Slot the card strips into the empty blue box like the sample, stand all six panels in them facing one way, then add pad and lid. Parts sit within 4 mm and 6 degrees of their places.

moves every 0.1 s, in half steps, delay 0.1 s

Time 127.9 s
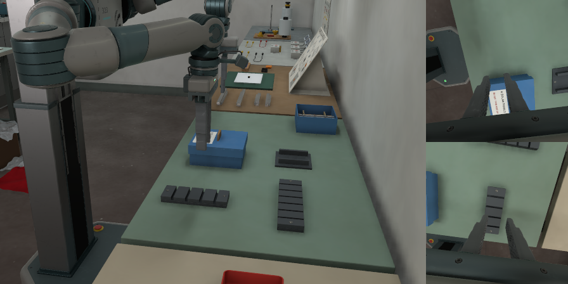C522 R495602492500600500484500401038e424540445 L503597594500600500599500484030e516501674

done
